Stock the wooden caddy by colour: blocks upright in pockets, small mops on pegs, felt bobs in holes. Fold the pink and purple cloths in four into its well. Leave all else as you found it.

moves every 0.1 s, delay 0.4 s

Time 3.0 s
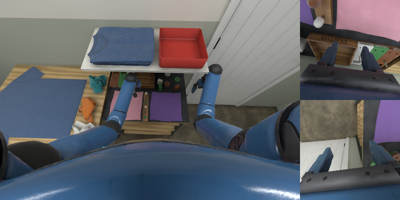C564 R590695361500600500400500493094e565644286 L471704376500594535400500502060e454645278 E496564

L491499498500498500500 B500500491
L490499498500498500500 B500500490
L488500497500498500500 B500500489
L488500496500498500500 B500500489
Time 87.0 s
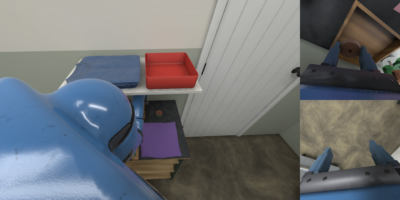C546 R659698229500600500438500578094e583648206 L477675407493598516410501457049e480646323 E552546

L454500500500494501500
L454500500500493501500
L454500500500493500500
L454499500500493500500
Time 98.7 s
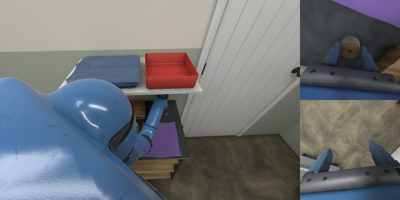C546 R659698229500600500438500578094e583648206 L521689398497598517401500485049e493648316 E552546

L474480504500495500500
L460489507500492500500
L454494508500490500500
L453495507500490500500
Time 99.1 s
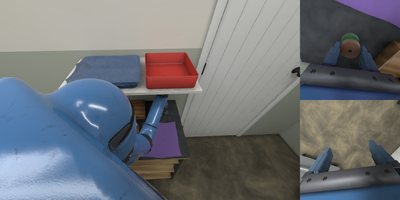C546 R659698228500600500438500578094e583648206 L520684398497598517401500485049e493647316 E552546

L454495507500490500500
L454495506500490501500
L453496506500491501500
L453497505500491500500
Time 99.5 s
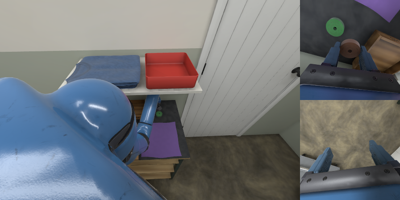C546 R659698229500600500438500578094e583648206 L505678401496598517403501474049e488647318 E552546

L453497504500492500500
L453498502501493501500
L453499501501493501500
L453499501500493500500
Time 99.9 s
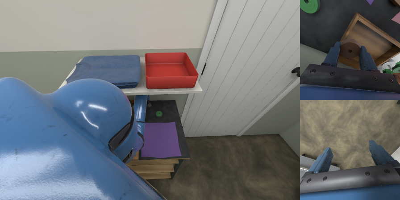C546 R659698228500600500438500578094e583648206 L484676404494598516408500460049e482647320 E552546

L453499501500493500500
L453500500500493501500
L453500500500493501500
L453500500500493500500
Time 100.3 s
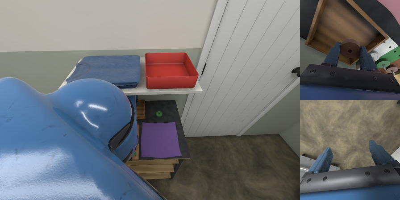C546 R659698228500600500438500578094e583648206 L461675405492598516414501449049e473646322 E552546

L453500500500494500500
L453499500500494500500
L453500500500493501500
L454500500500493501500
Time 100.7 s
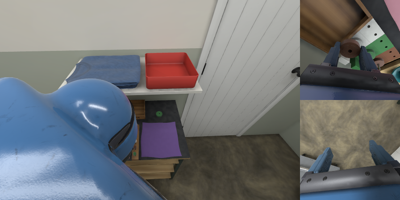C546 R659698228500600500438500578094e583648206 L443675405490598515419501441049e467644324 E552546

L460500500500494500500
L467501499500496500500
L476503499
L483503500
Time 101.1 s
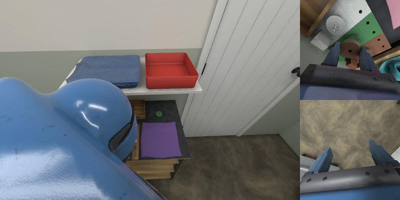C546 R659698228500600500438500578094e583648206 L419675405488598513426500432049e456639328 E552546

L491502500
hold
hold
hold
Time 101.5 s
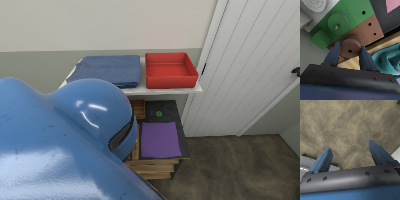C546 R659698228500600500438500578094e583648206 L406676405488599513430501429049e451636330 E552546

hold
L500500499
L501501498500499501500
L500503499
L500504500
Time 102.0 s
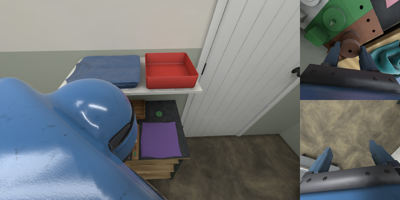C546 R659698228500600500438500578094e583648206 L405677405488598513430500429049e450636330 E552546

L500504500
L500505500
L500505500
L500504499
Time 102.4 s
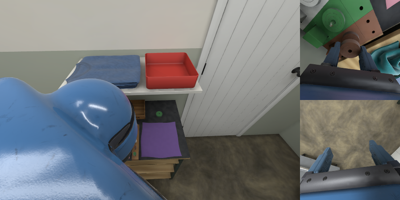C546 R659698228500600500438500578094e583648206 L405678405487598512430500428049e451637329 E552546

L500504499
L500504500
L500505500
L500506500
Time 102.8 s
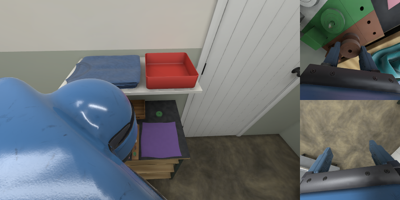C546 R659698228500600500438500578094e583648206 L405680405487598512430500428049e451637329 E552546

L500506500
L500504500
hold
L500500500
